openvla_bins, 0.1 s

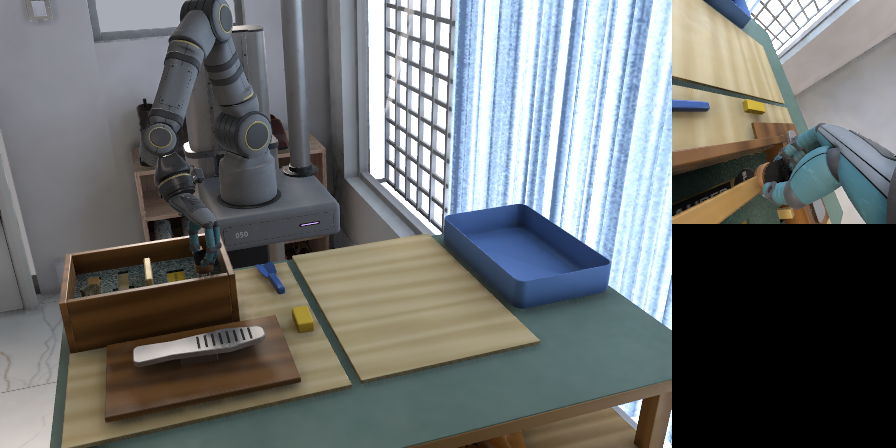R -236 60 1193, -3 96 28, 74 21 -64, 20, tips 13 21 105, 18 54 106, 3 54 106. Base. Camera 659, -3 -91 -41

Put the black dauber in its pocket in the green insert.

127 131 130 131 132 129 16 128 128 128 128 128 128 128 128 128 128 128 128
